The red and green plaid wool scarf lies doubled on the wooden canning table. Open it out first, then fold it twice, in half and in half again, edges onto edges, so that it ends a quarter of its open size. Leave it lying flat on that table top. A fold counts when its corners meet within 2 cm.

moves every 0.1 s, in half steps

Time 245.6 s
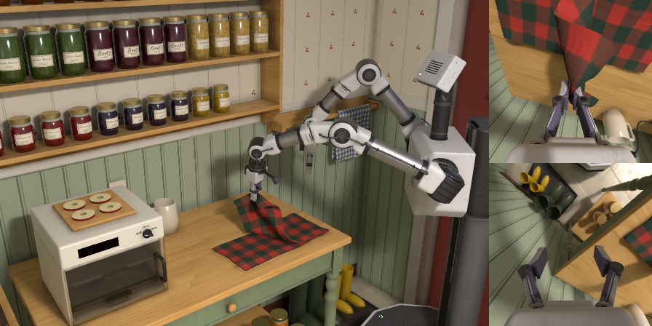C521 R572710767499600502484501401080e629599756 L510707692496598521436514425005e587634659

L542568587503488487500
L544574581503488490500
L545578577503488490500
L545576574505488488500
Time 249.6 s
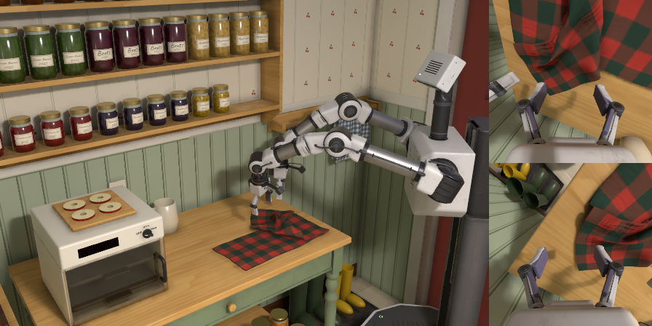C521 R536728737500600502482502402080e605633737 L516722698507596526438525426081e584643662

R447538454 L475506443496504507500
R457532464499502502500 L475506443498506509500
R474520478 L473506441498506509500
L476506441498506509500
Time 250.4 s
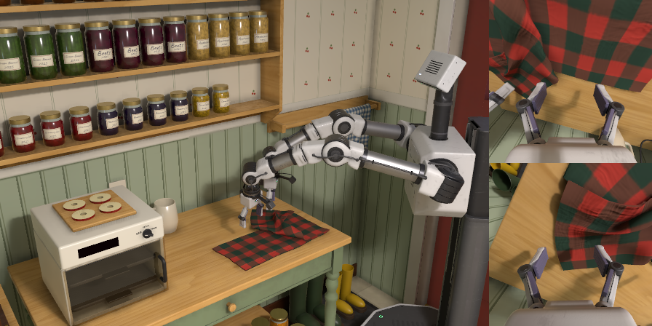C521 R527734729500600501481501402080e600647737 L504726676498597524430516430081e579646649

L475506443499506510500
L475508443499506510500
L475508443499506510500
L472508443498506509500
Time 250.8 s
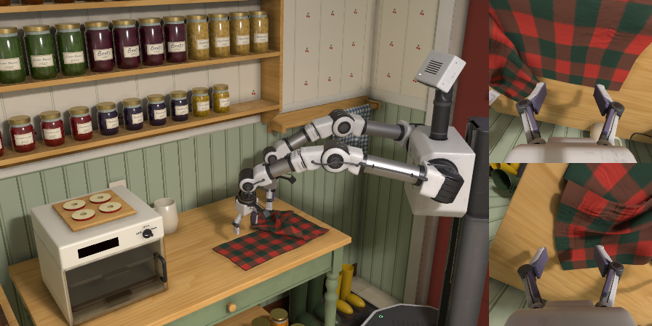C521 R527734729500600501481501402080e600647737 L499727665494597524427512433081e577649643

L465516432498508512500
L462526421498510514500
L462532421499510517500
L468528435500512518500
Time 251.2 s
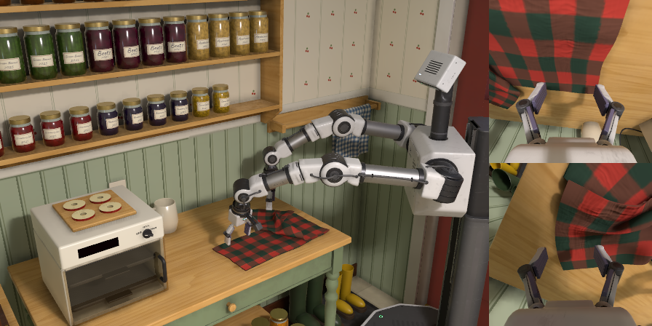C521 R527734729500600501481501402080e600647737 L491732651488596524422506438081e575659635

L483518465500508513500
hold
L504498501
hold
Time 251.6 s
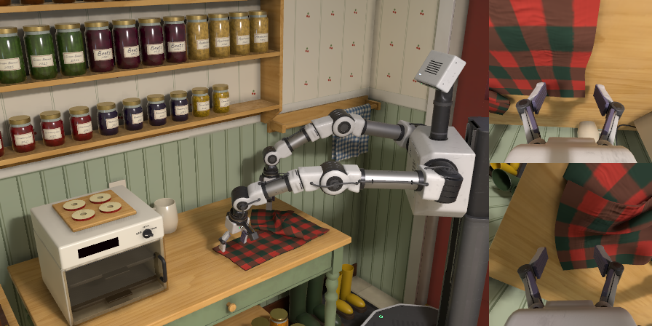C521 R527734729500600501481501402080e600647737 L488734646483596525420501440081e574663632

L507496501499500502500
hold
hold
hold
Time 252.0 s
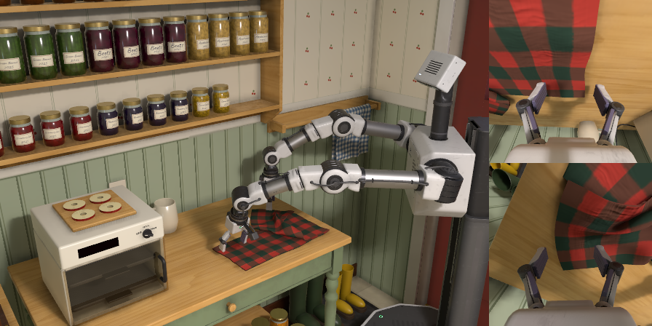C521 R527734729500600501481501402080e600647737 L488734646483596524420501440081e574662632

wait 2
R506496502 L507496504
L509496505
hold
L509498502
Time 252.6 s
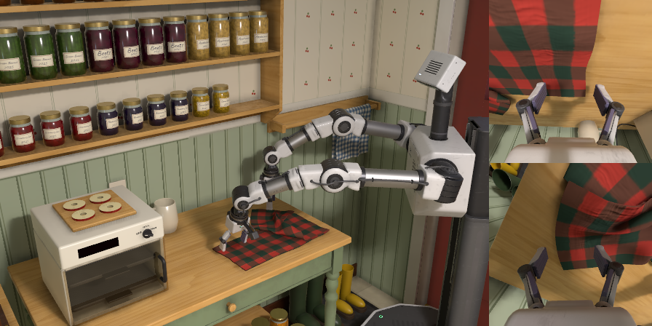C521 R527734729500600501481501402080e600647737 L488734646483596524420501440081e575661632

hold
hold
R511524496497500500500 L511518493498496499500
R516546493 L516538487500492497500
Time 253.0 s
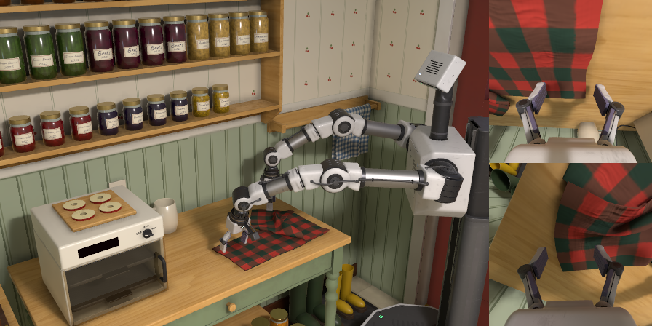C521 R528736729500600500481500402080e600647736 L489736645483596524421501439081e575662632

R520554491494500501500 L517546486498490496500
R514540493 L515536489498492496500
R511526496497502500500 L509522495498494499500
R506514499500502500484 L508512499500498500483
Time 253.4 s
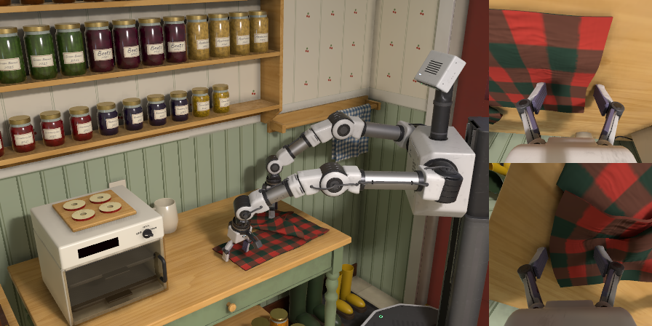C521 R530744727500600498481498402080e599650736 L490743644484596522424502436081e574664631

R503502497 L512502505
R502498494500500500468 L516494508500500500470
R502500491 L519498511
R501504493501500498490 L518500513497500500490
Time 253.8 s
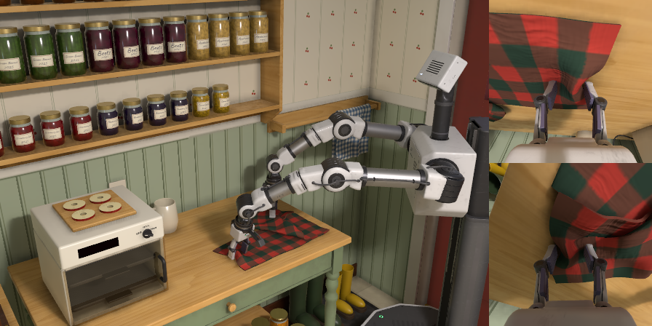C521 R530742726499600497480496402046e599650736 L493742645484596523424503435045e575661632

R501502490503500500490 L520500514497500500490
R501502490503500500490 L521500515497500500490
R501502490503500500490 L521500515499500502490
R501504490503500500490 L520500517500500500490
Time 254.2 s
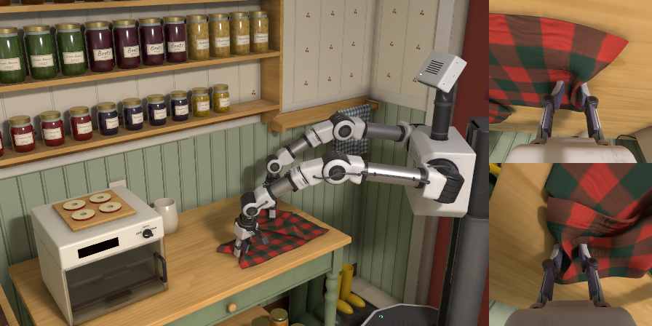C521 R529742723500600497480497402027e599651734 L496741647484596522424502435025e576654633

R501504490502500501490 L520500517500502500490
R501504490502500501490 L518500515500502500490
R502504494500500500490 L514500512500500500490
R503500497501500498492 L508498506500500500492
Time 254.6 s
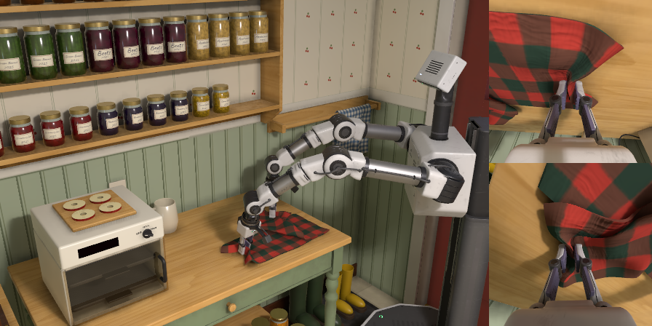C521 R529742722499600497480497402011e599651733 L498741649483596522424502435010e577650634

R503492500500500500493 L505490504498500499494
R503482500 L504482501498500499495
R503468503 L506468502
R505458504 L506460502
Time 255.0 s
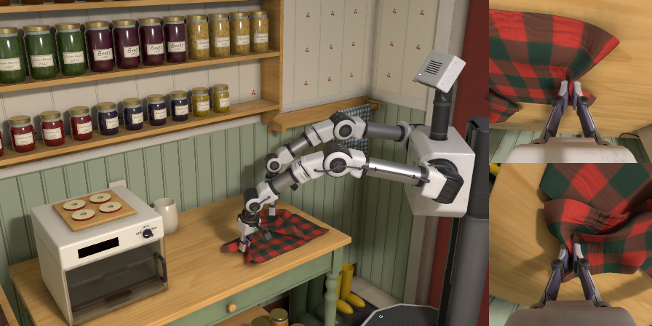C521 R529738722499600497480497402007e600649733 L498737649484596522424502435006e577648634

R506468502 L503466503
R504482501
L502494501
hold
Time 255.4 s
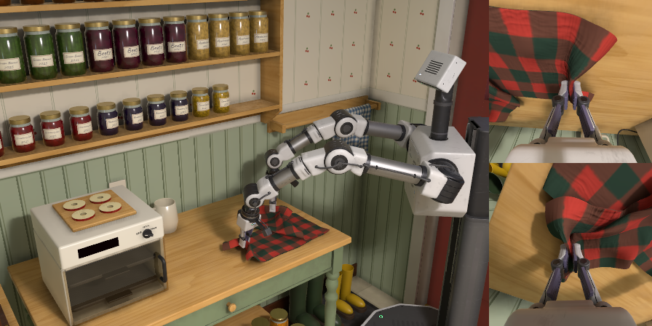C521 R529735722499600497480497402007e601647733 L498735649484596522424502435006e578646634

hold
hold
hold
L503498500
hold
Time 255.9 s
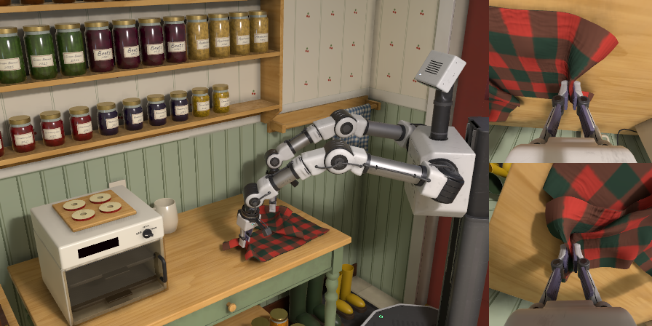C521 R529735722499600497480497402007e601647733 L498734649484596522424502435006e578645634

L502498501
hold
hold
hold
R512494526502502501500 L495494481499494504500
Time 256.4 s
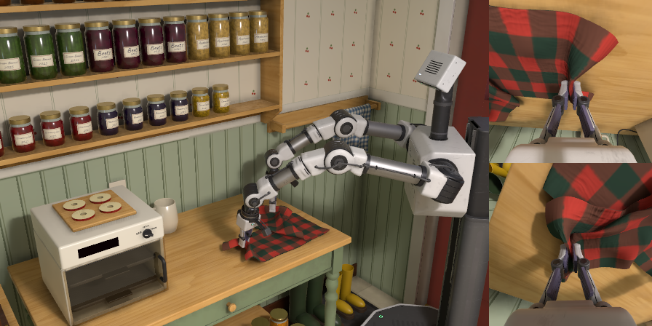C521 R529735722499600497480497402007e601647733 L498734649484596522424502435006e578646634

R520492554503504500500 L488490459499486507500
R530488577504506501500 L480488439498482509500
R535488586502508501500 L477488431497482510500
R535488592503508503500 L473490426495482509500
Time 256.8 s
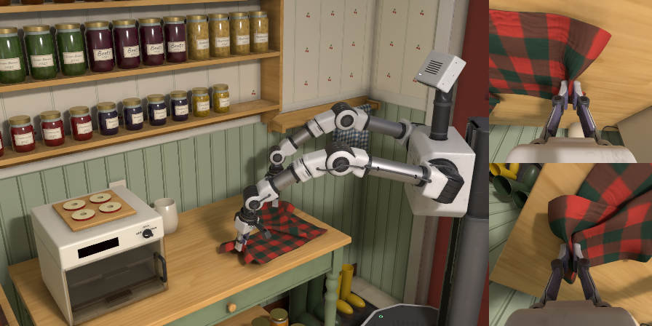C521 R533734734499600499477499403007e602638737 L494733639478596519430498428006e578645628

R534490593503506500500 L473492426495480509500
R534494593504506501500 L472496427495480509500
R534498593503508500500 L472500427495480509500
R536504595504508501500 L473502426495482509490
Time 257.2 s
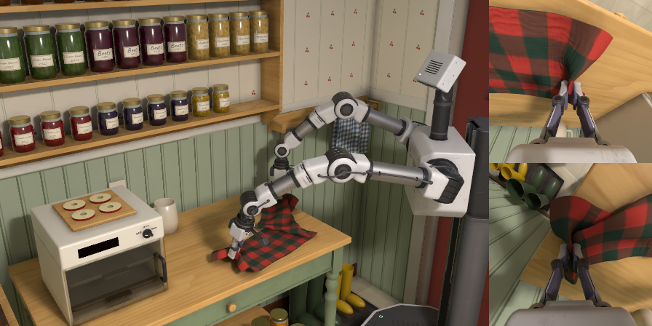C521 R539733751498600500473500404007e604631747 L488732625471595514440493420006e577649622

R534506593504506501500 L475504427495482509500
R534510593504506501500 L475508427495480509500
R534512591503506500500 L474510429495480509500
R532514584503508500500 L477512434495480509500
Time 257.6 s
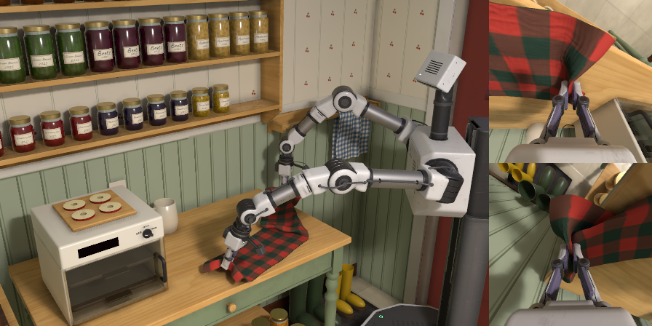C521 R546735768497600502469501405007e606627759 L482734611465593508450488414005e576657617

R527512574504508501500 L481512445495482509500
R519510558504508501500 L486508457495482509500
R515506541504506501500 L490504468498482509530
R511504525503504500500 L494500476497488510500
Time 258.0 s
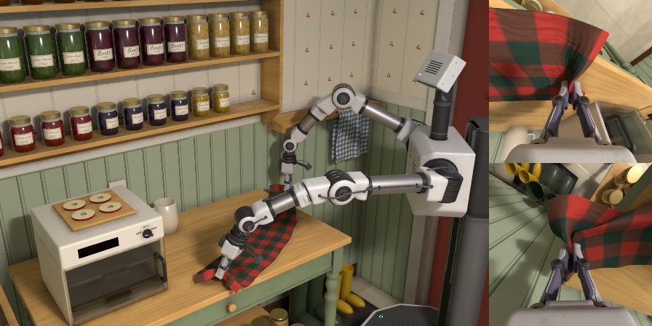C521 R550737779497600504464502407007e607627768 L478736602460591502461485409005e576665614

L497498479495496512540
L492492475495500512540
R503498503503500500527 L489488470495500512540
R504496508509500505500 L491480480502502510540
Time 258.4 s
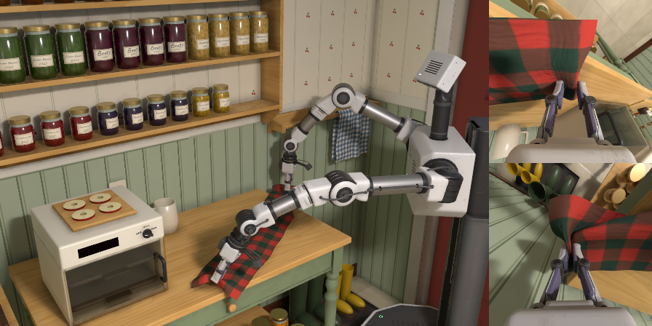C521 R550737781497600505463503407010e607627769 L476736597453589499464480409034e576665612

R506496515515498510540 L498474493508502509540
R509494526518498513540 L503464503515502507523
R511488530521498512524 L506464508515502507514
R509468520523498514500 L508476515515502507500
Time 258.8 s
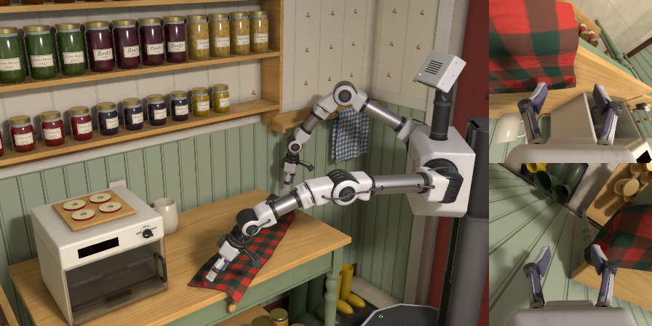C521 R551736785490598515464511407073e609624768 L475731596449586506464485408080e577662609

R506446505523498514500 L509490520513502506500
R516426487523496514500 L508498515
R529418475518496513505 L505498507504500501500
R546424460508498506500
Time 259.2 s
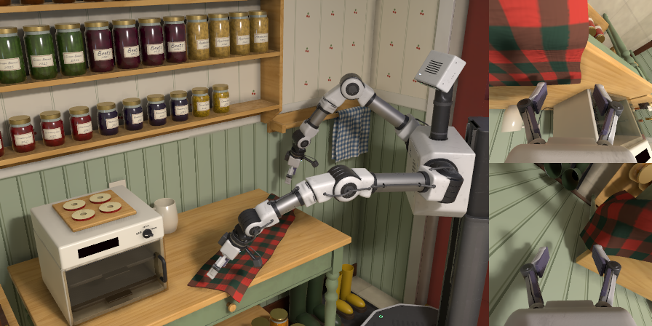C521 R554724783481594529465521409077e615613759 L475730599447584512463490407080e578658608

R558436449498502499500
R565450444491502495500
R565456444491502495500
R559460451491500495500 L506498502
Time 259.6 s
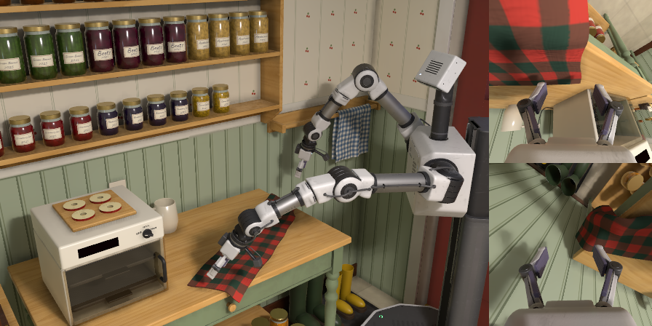C521 R564714773481594527464519409078e626602747 L475730599447584512463491407080e578659608

R551466457493500496503
R532478474
R515492489
hold
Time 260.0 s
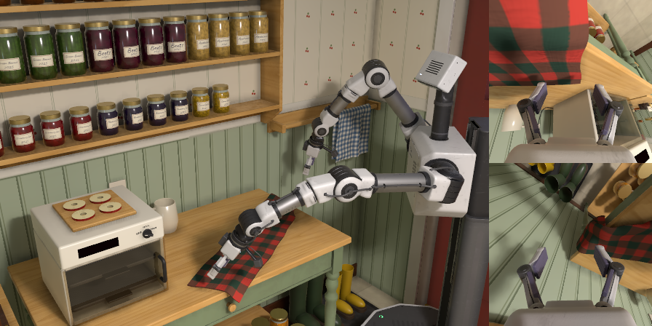C521 R571709767482595525464517408081e632598740 L476730599447584512463490407080e578659608

hold
hold
hold
hold
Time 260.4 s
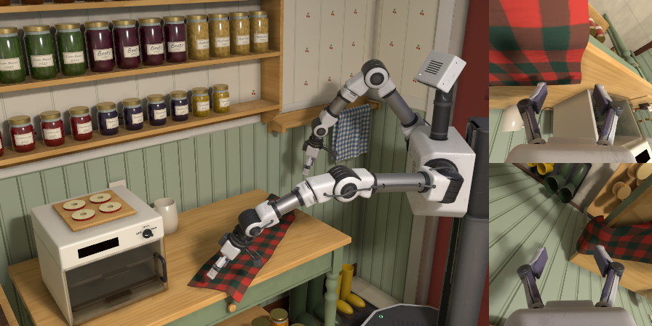C521 R571709767483596524464517408081e632598740 L476730599447584512463490407080e578659608

hold
hold
hold
hold
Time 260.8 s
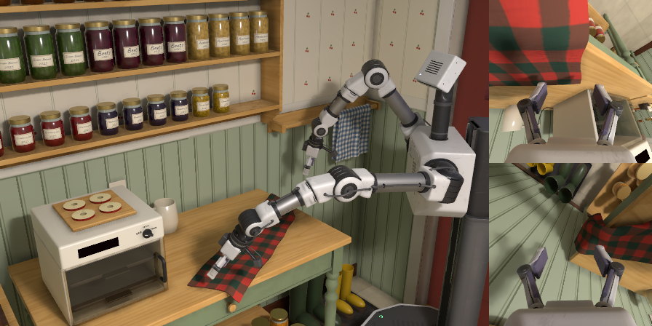C521 R571709767483596524464517408081e632598740 L476730599447584512463490407080e578659608

R502498501
hold
hold
hold
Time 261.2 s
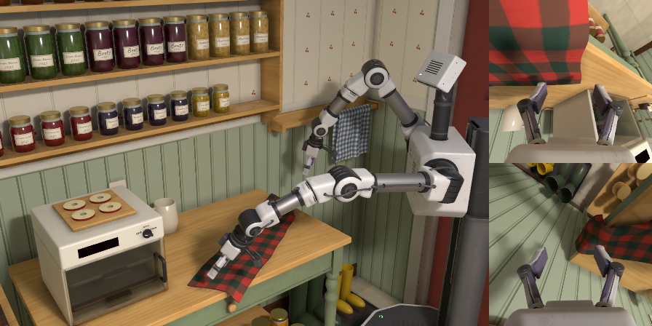C521 R571709767483596524464517408081e632598740 L476730599447584512463490407080e578659608

hold
L503514503504500501500
L502532504510500503500
L503546505515500504500
L503544503513498506500
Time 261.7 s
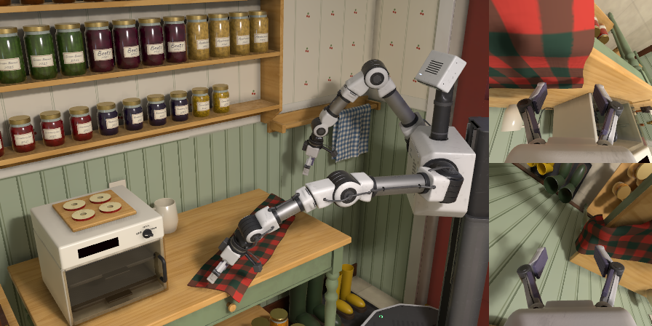C521 R571709767483596524464517408081e632599740 L475735599446583516463495407080e578664608

L505538504513498506500
L505526504513498506500
L505516504510500503500
L505510504504500501484
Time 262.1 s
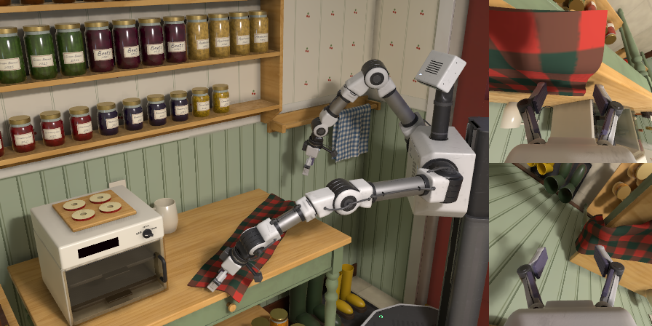C521 R571709767483596524464517408081e632598740 L475742600444580523465502406080e578670606

L509502508
L514494514500500500469
L519494518
L516500518498500499490
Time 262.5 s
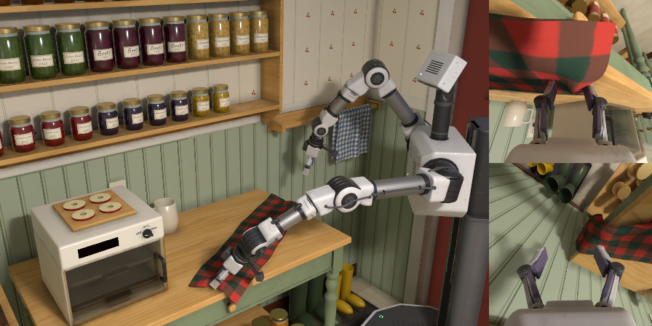C521 R571709767483596524464516408081e631599740 L477741601444579523465502406048e578666606

L515498520497500500490
L516498521497500500490
L515498523500500500490
L514500524500502500490
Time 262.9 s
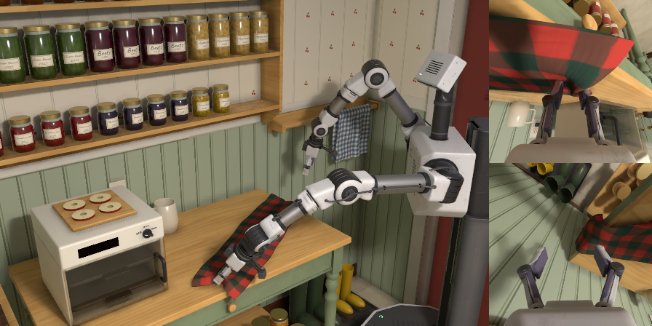C521 R571709767483596524464517408081e631599740 L479741605443579523465502406028e578660607

L512500523498500499490
L511498522498500499490
R502500501 L508498515498500499491
L506496508500502500493
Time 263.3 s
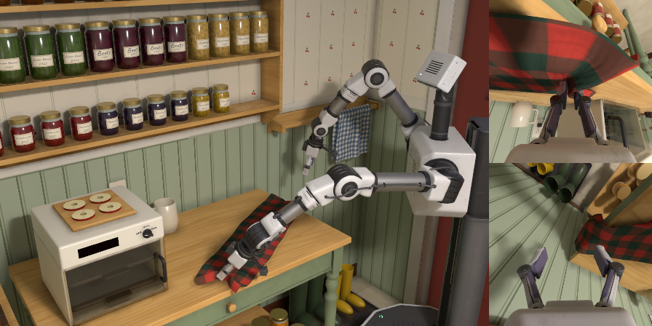C521 R571709767483596524464517408081e631599740 L480741608444580523465502406010e578657608

L503486503500500500495
L503476503
L503464503500500500500
L503452503
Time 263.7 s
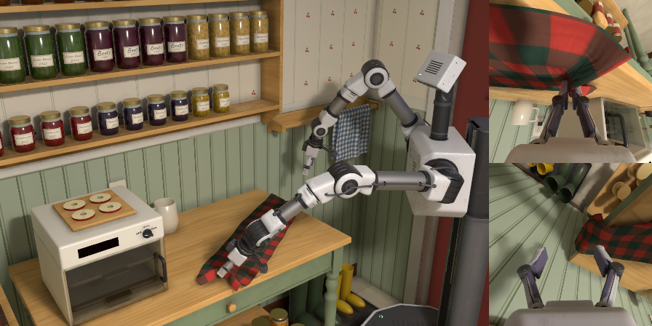C521 R571709767483596524464517408081e631599740 L480737609444580523465502406005e579655608

L503436500493500502490
L501418498489500504500
L503402497485500506500
L503390497484500507500
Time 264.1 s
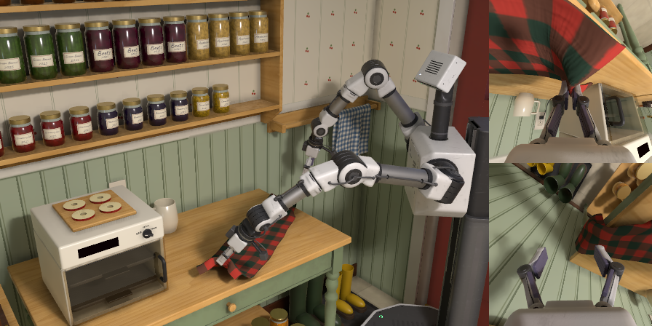C521 R571709767483596524464517408081e631599740 L480724608442579519464496407005e581644608

L503384497482500506500
L501382498482500506500
L500384497483500504500
L500386497485500506500
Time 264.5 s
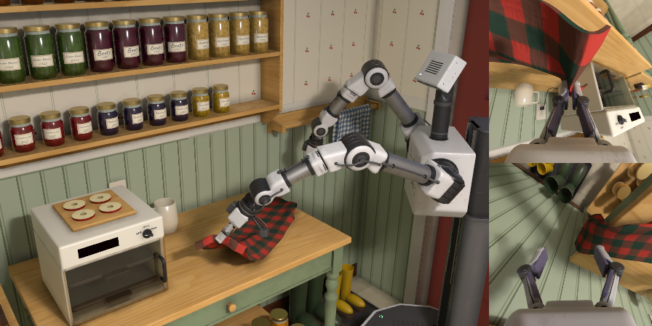C521 R571709767483596524464517408081e631599740 L480703608439579511464485408005e587631609

L501384496485500506500
L503384497484500507500
L501382498484498507500
L501384498484498507500
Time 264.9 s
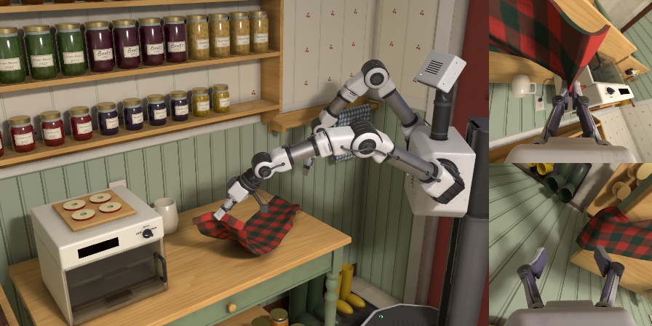C521 R571709767483596524464517408081e631599740 L479681606436577503465475410005e592621610

L500386497485500506500
L500384497485500506500
L500386497485500506500
L501386498485500506500
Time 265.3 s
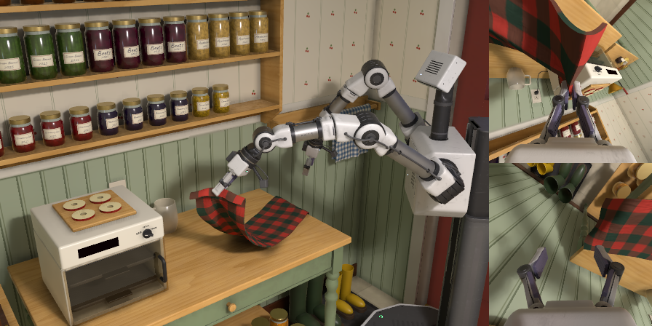C521 R571709767483596524464517408081e631599740 L479660606433574496467465412005e595616614

L503386497486500507500
L501388498486502507500
L501396498487502510500
L501408498487502510500
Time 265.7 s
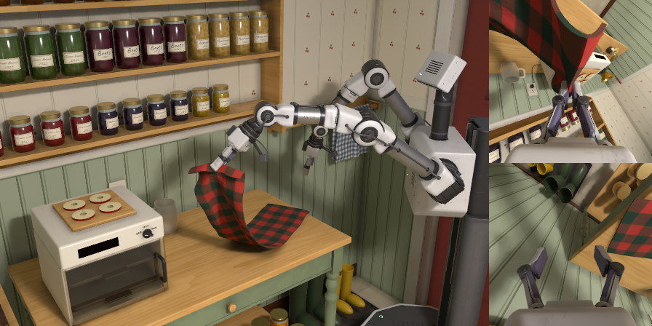C521 R571709767483596524464517408081e631599740 L479639605430571490467457416005e594616617

L503428500488502511500
L503444500490502509500
L503466500494502508500
hold
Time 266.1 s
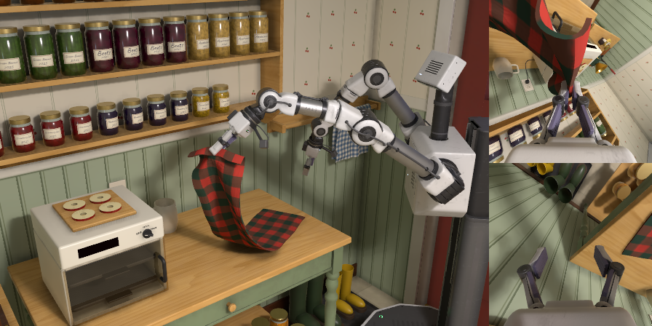C521 R571709767483596524464517408081e631599740 L478628604426566487469450419005e594616619

hold
hold
hold
hold
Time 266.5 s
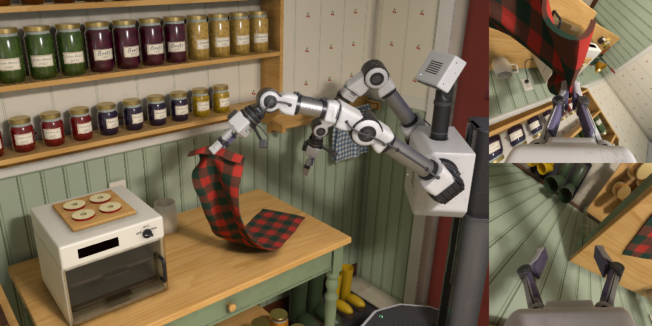C521 R571709767483596524464517408081e631599740 L478628604426566487469450419005e594616619

hold
L507498504
hold
hold
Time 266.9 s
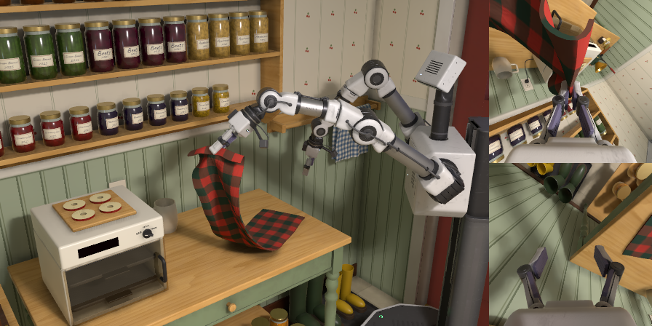C521 R571709767483596524464517408081e631599740 L478628604426566487469450419005e594615619

hold
hold
hold
hold
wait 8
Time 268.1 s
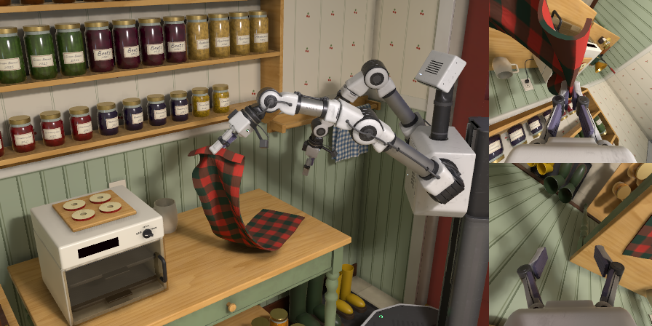C521 R571709767483596524464517408081e631599740 L478628604426566487469450419005e594615619

L506528502503498497500
L506558502508498491500
L504592501512498489500
L503606500513500490500
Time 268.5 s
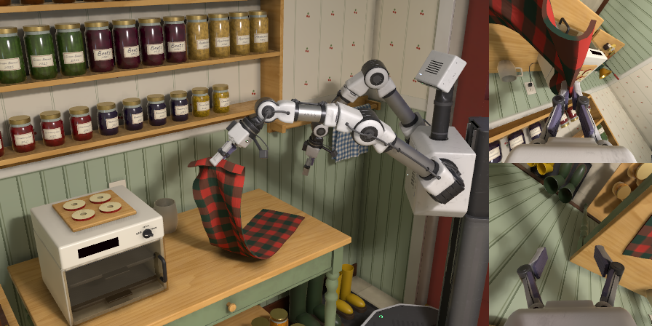C521 R571709767483596524464517408081e631599740 L478640604429570490468456417005e594615617

L504618501514500493500
L506618499515500492500
L507618504515502492500
L508616509515502492500
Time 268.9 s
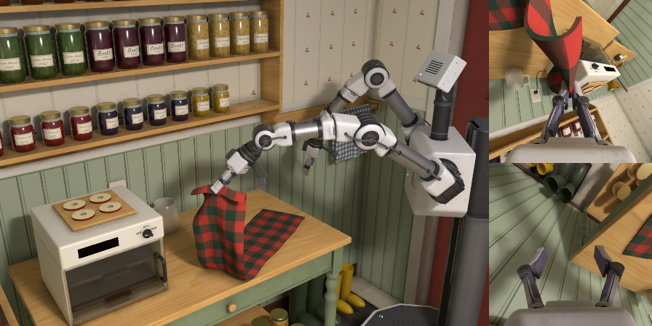C521 R571709767483596524464517408081e631599740 L478663604433574497465465413005e594617613

L512616520515502494500
L519608534515502494500
L527602549515502494500
L534596562516502493500
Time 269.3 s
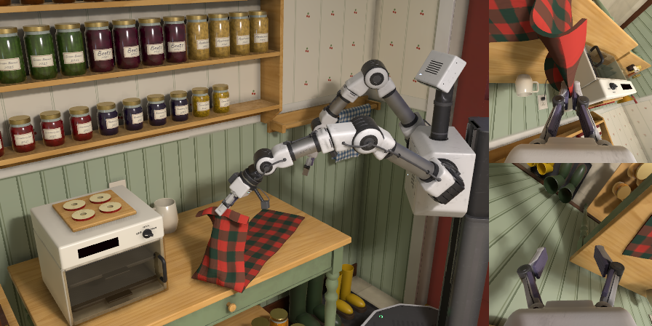C521 R571709767483596524464517408081e631599740 L481684611436577505463475411005e593619611

L538588570516502493500
L541580579516502493500
L545566587516502493500
L548552595516502493500
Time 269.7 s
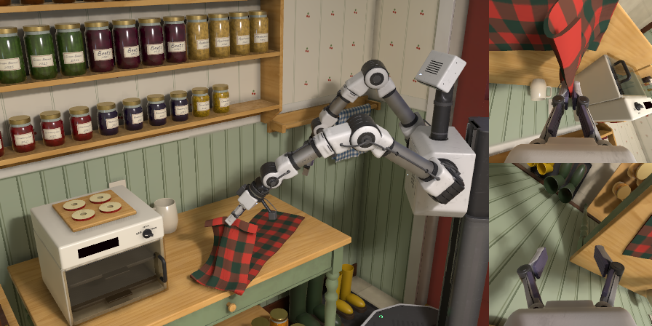C521 R570709767483596524464517408081e631599740 L489699626439578513462485409005e592619615

L550534602516502493500
L554524607516502493500
L555518609518504491500
L554516610518504491500
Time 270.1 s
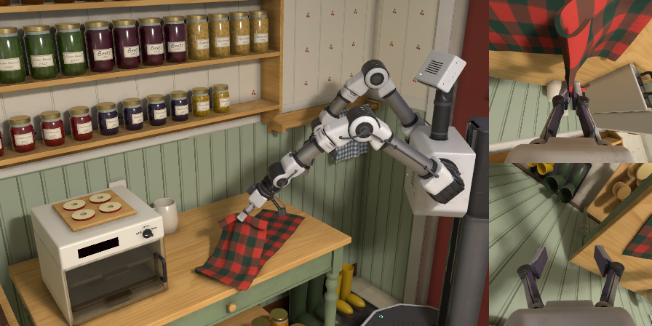C521 R571709767483596524464517408081e631599740 L499704645443579521460496408005e593615625

L553514609518504491500
L553514612516504493500
L554514613518504494500
L553512612518504494500
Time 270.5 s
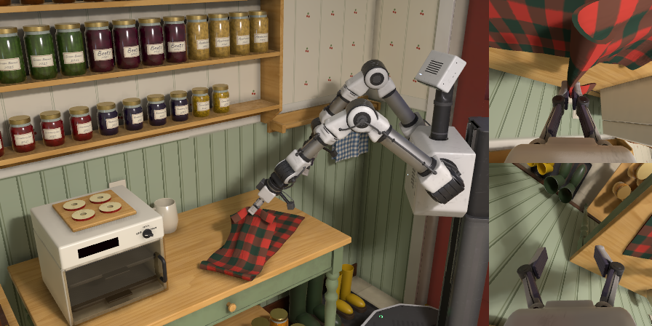C521 R571709767483596524464517408081e631599740 L508708665447580529460507409005e596612638

L554510610519504493500
R503498500 L554508613519504493500
L554508613519504493500
L554510613519504493500
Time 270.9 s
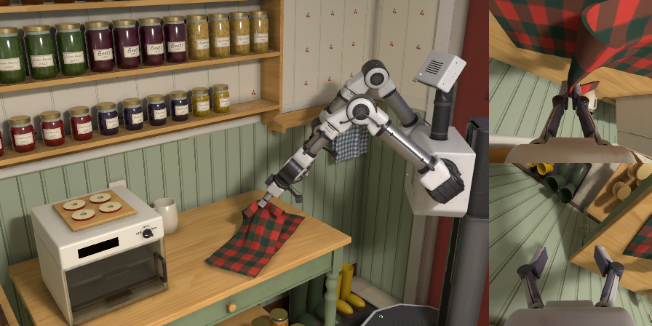C521 R571709767483596524464517408081e631599740 L518710685451579538459518410005e600611654

L554516610519504493500
L551526608520504491500
L545552592520504491500
L537574575520504491500
